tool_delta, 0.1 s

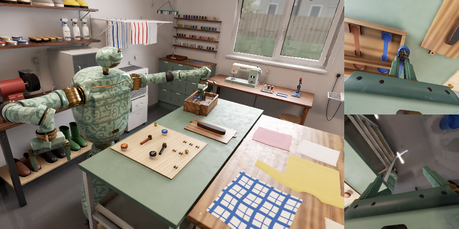R -444 582 720, 1 100 0, -77 0 -64, 110. L 275 605 1653, -1 100 -2, -45 -2 -89, 13. Base. Camera 757, 3 42 91, 100 -7 0

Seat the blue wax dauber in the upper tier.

R500500500 L507455508502501499494 B500500500
